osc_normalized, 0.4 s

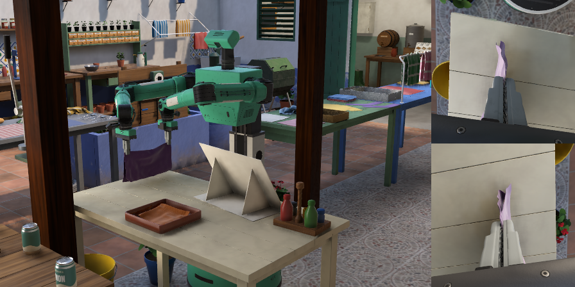R 664 -165 184, -1 0 -100, -3 -100 0, 2. L 381 -153 183, 0 1 -100, 4 100 1, 2. Base. Camera 2434 1944 887, -74 -63 -24, -65 76 -1

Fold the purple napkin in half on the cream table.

[0.001, 0.030, -0.096, 0.000, 0.000, 0.000, 0.90, 0.003, 0.029, -0.093, 0.000, 0.000, 0.000, 1.00, 0.000, 0.000, 0.000]
